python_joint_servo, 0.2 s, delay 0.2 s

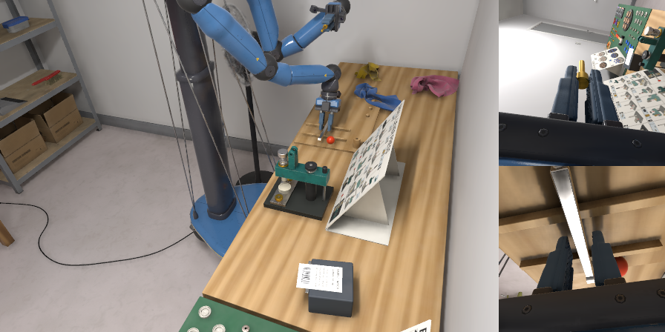R joints -51 30 46 -13 -91 142, 405 106 815, 0 -34 -94, 100 1 0, 26. L joints 24 4 123 105 -109 39, 390 132 1233, 1 -100 0, 0 0 -100, 14. Torso joints 769. Base. Camera 762 -1248 1717, -38 69 -61, 91 41 -10
right.servo_j([-0.885, 0.526, 0.799, -0.219, -1.597, 2.473])
right.gripper.move(0.026)
left.servo_j([0.424, 0.068, 2.139, 1.831, -1.903, 0.684])
left.gripper.move(0.014)
torso.move(0.769)
base.move(0.000, 0.000, 0.000)

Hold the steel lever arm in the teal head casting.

right.servo_j([-0.887, 0.526, 0.798, -0.218, -1.596, 2.475])
right.gripper.move(0.000)
left.servo_j([0.424, 0.068, 2.140, 1.830, -1.903, 0.685])
left.gripper.move(0.000)
